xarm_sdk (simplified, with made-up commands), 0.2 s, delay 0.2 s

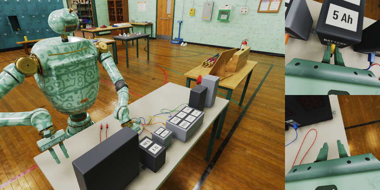R 456 -317 141, 56 0 -83, 0 -100 0, 30. L 610 29 53, 59 -1 -81, 0 -100 1, 12. Base. Camera 1091 -474 754, -58 66 -47, 75 66 -1
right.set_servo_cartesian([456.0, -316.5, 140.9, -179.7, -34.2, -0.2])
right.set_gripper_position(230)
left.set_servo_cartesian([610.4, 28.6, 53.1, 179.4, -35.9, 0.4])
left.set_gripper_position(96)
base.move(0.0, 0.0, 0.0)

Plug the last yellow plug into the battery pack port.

right.set_servo_cartesian([455.8, -316.6, 140.9, -179.7, -34.2, -0.2])
left.set_servo_cartesian([610.0, 27.7, 53.4, 178.9, -36.6, 0.7])
left.set_gripper_position(189)
base.move(-0.2, 0.0, 0.0)
